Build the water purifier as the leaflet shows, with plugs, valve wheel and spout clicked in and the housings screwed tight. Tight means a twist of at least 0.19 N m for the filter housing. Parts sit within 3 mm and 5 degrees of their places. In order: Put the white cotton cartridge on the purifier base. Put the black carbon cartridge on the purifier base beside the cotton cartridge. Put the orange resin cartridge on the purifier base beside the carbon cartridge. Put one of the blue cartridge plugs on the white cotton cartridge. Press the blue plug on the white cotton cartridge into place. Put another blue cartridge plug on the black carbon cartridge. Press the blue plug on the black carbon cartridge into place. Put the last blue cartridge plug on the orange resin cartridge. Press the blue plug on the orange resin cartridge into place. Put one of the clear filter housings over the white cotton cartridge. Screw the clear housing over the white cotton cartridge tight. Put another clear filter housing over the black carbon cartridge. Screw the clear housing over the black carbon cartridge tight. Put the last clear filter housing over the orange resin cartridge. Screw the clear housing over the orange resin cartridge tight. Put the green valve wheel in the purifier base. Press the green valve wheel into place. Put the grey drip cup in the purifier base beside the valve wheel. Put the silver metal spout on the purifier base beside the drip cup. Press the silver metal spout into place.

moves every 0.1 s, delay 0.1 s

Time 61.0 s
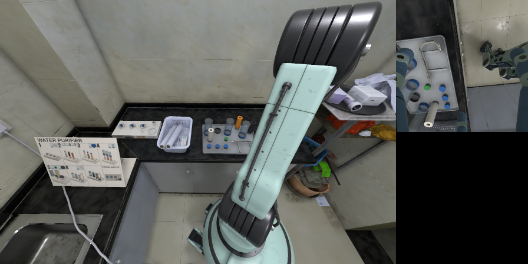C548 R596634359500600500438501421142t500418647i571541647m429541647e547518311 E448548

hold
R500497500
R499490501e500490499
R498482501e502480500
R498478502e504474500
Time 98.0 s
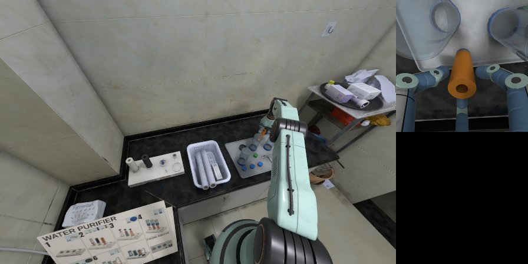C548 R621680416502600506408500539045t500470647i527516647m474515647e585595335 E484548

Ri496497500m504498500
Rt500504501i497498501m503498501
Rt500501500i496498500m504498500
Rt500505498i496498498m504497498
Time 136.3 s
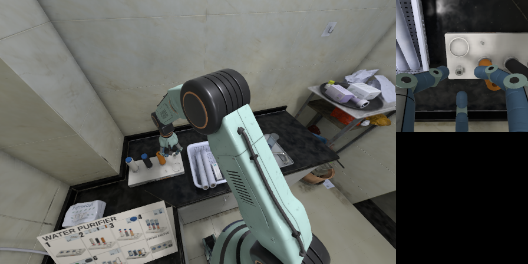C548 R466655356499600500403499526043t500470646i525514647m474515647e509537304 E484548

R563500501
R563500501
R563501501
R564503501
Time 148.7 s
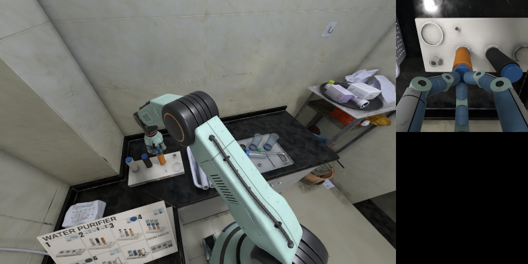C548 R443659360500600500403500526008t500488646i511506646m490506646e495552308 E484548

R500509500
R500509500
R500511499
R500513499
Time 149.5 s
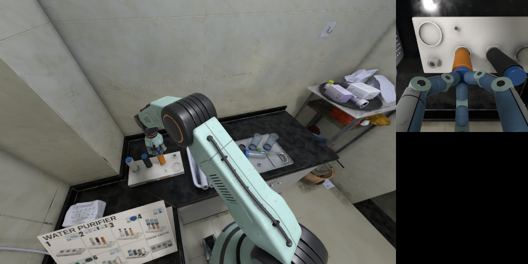C548 R442662361500600501403499526008t500488646i511506646m489506646e493554309 E484548

Rt500518490i477487484m523486484
Rt500518489i477486481m523486481
hold
R499515500t500518489i476487480m524486480
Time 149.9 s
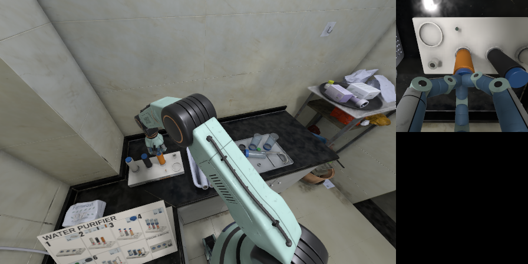C548 R442663361500600501403500526000t500494642i505503642m495503642e493554310 E484548

R499507500t500519488i474486478m526485478
R501496500t500520487i474485477m526485477
R512485503500498500500
R528476506501496500500t500519488i475486478m525485478
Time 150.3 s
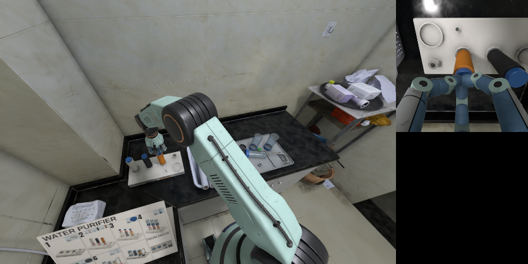C548 R444661360500600500403500526000t500494642i505503642m495503642e495553308 E484548

R544483510501494500500t500507495i486492489m514492489
R554495513500492500500t500482503i511507502m488507502
R557501514500491499500t500471504i530518504m470518504
R558501513501491499500t500467504i531519504m468519504
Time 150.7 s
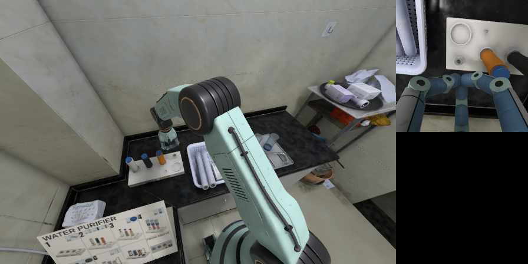C548 R463656365500600501401500516005t500486643i508504642m492504643e505543308 E484548

R559501513501492499500t500476502
R558502513501492499500t500488500
R558502514501492499500
R559501514501491498500i502501500
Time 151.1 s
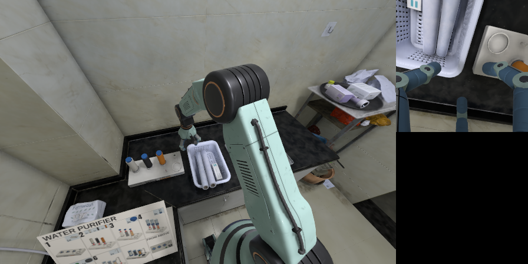C548 R489656371500600503400500503069t500457647i537521646m463521647e517538310 E484548

R558501513501491498500
R557502513501492499500
R558501514501492499500
R557501513501492499500
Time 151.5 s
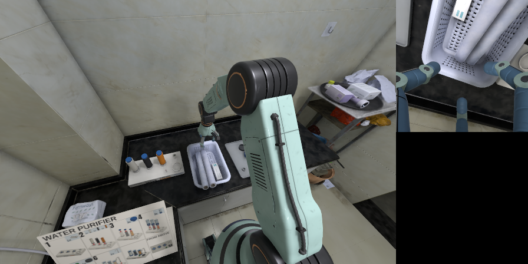C548 R515657377501600504401501490071t500456646i538522646m462522646e530535313 E484548

R558502513501492499500
R559502513501492498500
R558501514501492498500
R557501514501491498500
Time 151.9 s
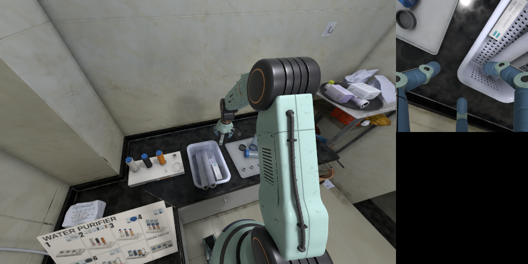C548 R541657383502600506403503477071t500456646i538522646m462522646e541535315 E484548

R557502513501491499500
R558502513501492499500
R558501513501492498500
R558501514501492498500
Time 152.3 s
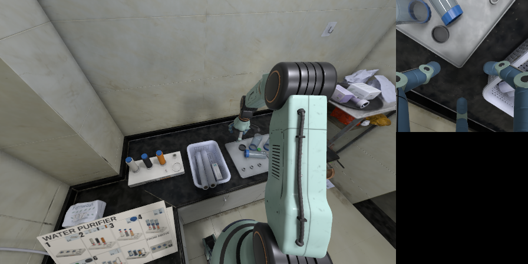C548 R563658388502600507406504466071t500456646i538522646m462522646e553538318 E484548

R557501513501492498500
R557502513501492498500
R554504512501492499500
R547507511501493499500
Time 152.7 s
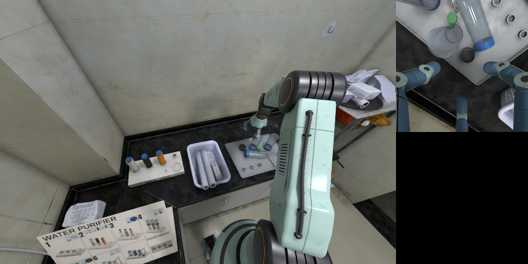C548 R589658394503600508411507455071t500456646i538522646m462522646e566545322 E484548

R532511508501496499500
R516514504501498499500
R506510501
hold
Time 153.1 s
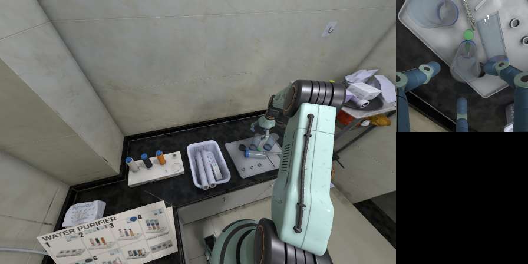C548 R604663397503599510415508448071t500456646i538522646m462522646e574552324 E484548

hold
hold
R498507499
R497513498
R498516499
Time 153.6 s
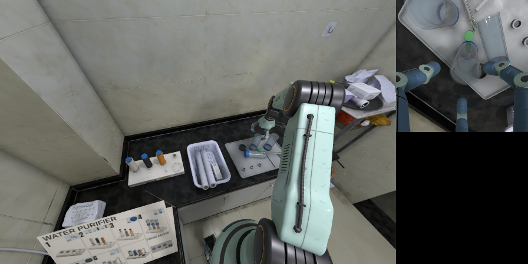C548 R604664397504599510415508448071t500456646i538522646m462522646e574553325 E484548

R500517500
R500517500
R500514500
R500508500
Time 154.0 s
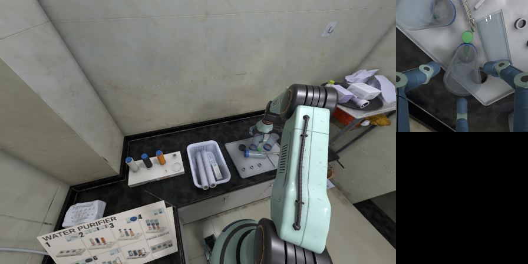C548 R604671396504599510415508448071t500456646i538522646m462522646e575556327 E484548

hold
hold
Rt500506500i495497500m505497500
Rt500512500i490494500m510494500
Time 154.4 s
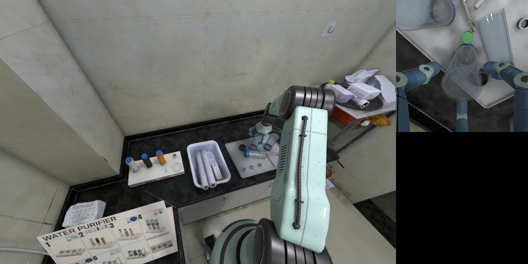C548 R604674397504599510415508448071t500456646i538522646m462522646e575558328 E484548

Rt500512500i490494500m510494500
Rt500511500i490494500m510494500
Rt500503499i495497499m504498499
Rt500508497i488493496m511494496
Rt500514494i481489492m518490492
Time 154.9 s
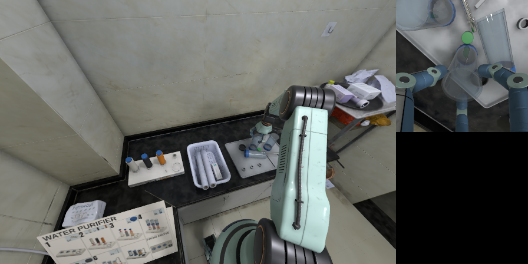C548 R604674397504599510415508448052t500466647i530517647m471517647e575557328 E484548

hold
hold
hold
R500489500
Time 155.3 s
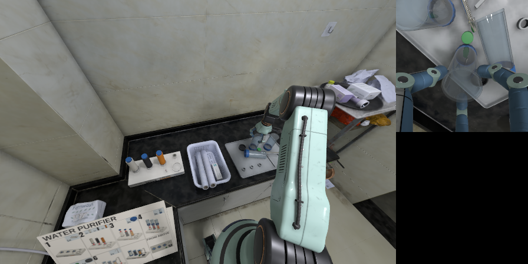C548 R604674397504599510415508448050t500467646i529517646m472516646e575558328 E484548

R498478500
R488467502499498500500
R476462504499495500500
R462462507500493500500
